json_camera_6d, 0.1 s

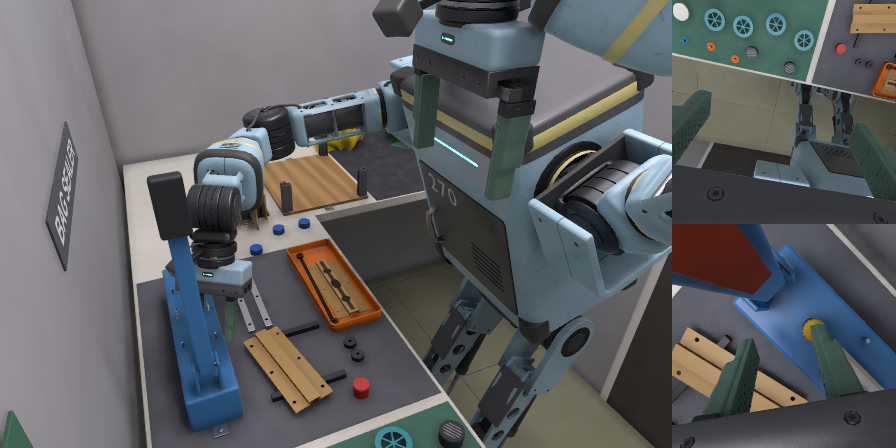R -199 177 796, -6 97 22, -98 -9 16, 43. L 113 -62 450, 1 85 53, -37 -48 79, 110. Base. Camera 1529, -1 -85 -53
{"right": {"position": [-0.199, 0.177, 0.796], "rotation": [-0.173, 0.206, -0.963, -0.983, -0.093, 0.156], "gripper": 0.043}, "left": {"position": [0.113, -0.062, 0.450], "rotation": [-0.928, 0.207, -0.310, -0.372, -0.483, 0.793], "gripper": 0.110}, "base": [0.000, 0.000, 0.000]}

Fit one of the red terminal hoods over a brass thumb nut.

{"right": {"position": [-0.148, 0.183, 0.797], "rotation": [-0.077, 0.221, -0.972, -0.997, -0.032, 0.072], "gripper": 0.043}, "left": {"position": [0.113, -0.062, 0.450], "rotation": [-0.928, 0.206, -0.310, -0.372, -0.483, 0.793], "gripper": 0.110}, "base": [0.000, 0.000, 0.000]}
